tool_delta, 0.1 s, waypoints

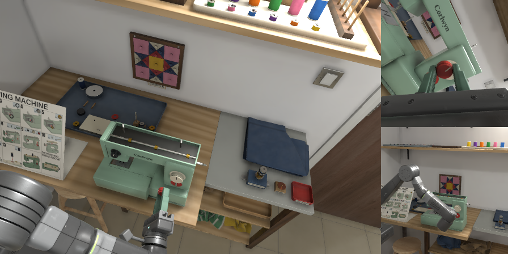R -1 708 304, 8 1 100, 40 -91 -3, 30. Base. Camera 892, 9 77 63, 99 -12 0

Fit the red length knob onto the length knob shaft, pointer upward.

R463467503493490515470 B500500500
